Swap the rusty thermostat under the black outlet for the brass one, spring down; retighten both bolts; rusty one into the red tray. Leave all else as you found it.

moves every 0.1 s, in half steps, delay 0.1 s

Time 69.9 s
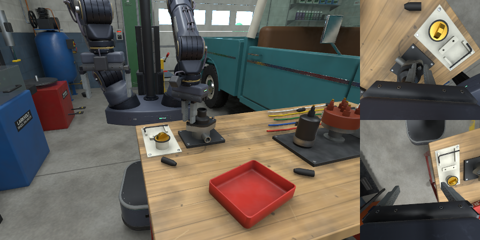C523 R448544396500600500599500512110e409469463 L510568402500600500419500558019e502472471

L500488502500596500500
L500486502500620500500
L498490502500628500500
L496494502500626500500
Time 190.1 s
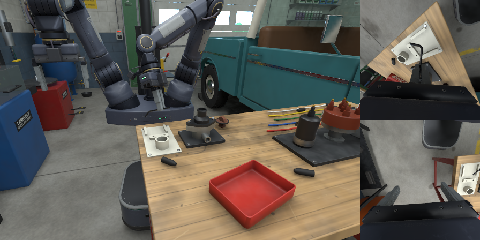C523 R413539402500600500596500528110e392467476 L486564416523591464534527590005e531473473

L485540519468434534500
L489540515473450524500
L493536510483470513500
L498534506492484508500
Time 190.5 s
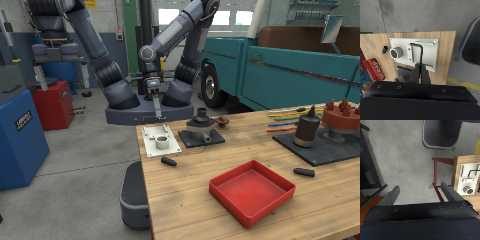C523 R413539402500600500596500528110e392467476 L483572420518588456482547586005e527472473

L500524502
L502514502
L502504502
hold
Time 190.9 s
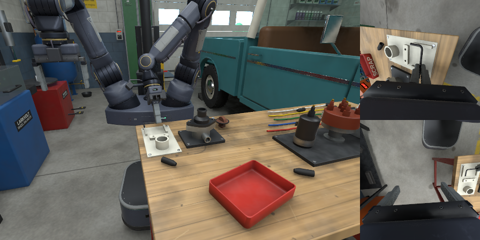C523 R413539402500600500596500528110e392467476 L482578420518587454475550583005e524473470

L500500502
hold
hold
L502504502
L502512502
